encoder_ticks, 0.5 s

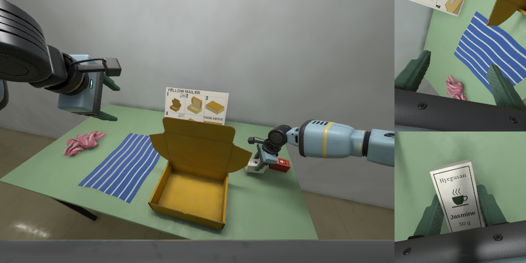R joints 100 47 -118 87 98 -54 -46, 493 -296 876, 3 15 -99, 99 -13 1, 45. L joints 123 57 -83 128 78 -90 -20, 442 237 1250, 64 0 -77, -77 0 -64, 80. Torso joints 506. Base. Head 0 42. Camera 113 0 1438, 74 0 -67, 0 -100 0
3181,2583,701,3039,3162,1433,1522,45,3449,2702,1104,3504,2937,1029,1819,80,506,0,0,2048,2048,2525

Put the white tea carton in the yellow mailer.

3294,2704,656,3264,3079,1409,1824,43,3447,2702,1103,3504,2936,1030,1819,80,506,0,0,2048,2048,2526
